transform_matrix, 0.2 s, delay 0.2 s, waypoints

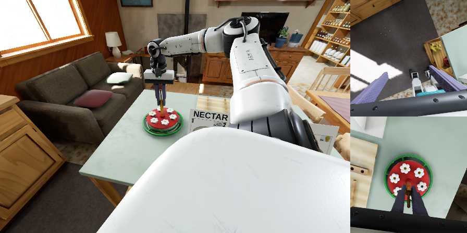R 442 -550 138, 0 0 -100, 92 40 0, 17. L 464 177 409, 0 0 -100, 0 -100 0, 128. Base. Head -62 40. Camera 110 -75 526, 36 -68 -64, -88 -47 0
right matrix: -0.397 0.918 0.003 0.442 0.918 0.397 -0.001 -0.550 -0.002 0.003 -1.000 0.138; gripper: 0.017
left matrix: 1.000 0.000 0.001 0.464 0.000 -1.000 -0.001 0.177 0.001 0.001 -1.000 0.409; gripper: 0.128
base: 0.000 0.000 0.000
head: -1.082 0.697

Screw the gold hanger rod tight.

right matrix: 0.012 1.000 0.003 0.443 1.000 -0.012 -0.002 -0.550 -0.002 0.003 -1.000 0.138; gripper: 0.000
left matrix: 1.000 0.000 0.001 0.464 0.000 -1.000 0.000 0.177 0.001 0.000 -1.000 0.409
head: -1.081 0.697
